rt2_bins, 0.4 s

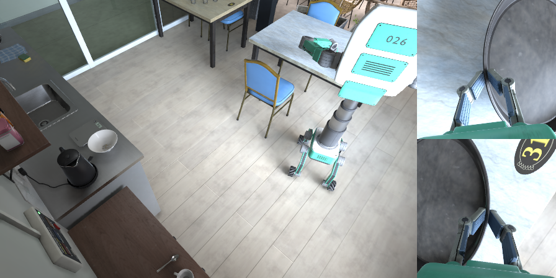R 656 -167 829, 37 36 -85, -8 -90 -42, 5. L 656 174 829, 38 -37 -85, 7 -90 43, 5. Base. Camera -1733 415 2305, 55 26 -80, 41 -91 -1

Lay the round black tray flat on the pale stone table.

0 133 128 104 128 129 129 255 133 128 105 128 128 128 254 128 128 128
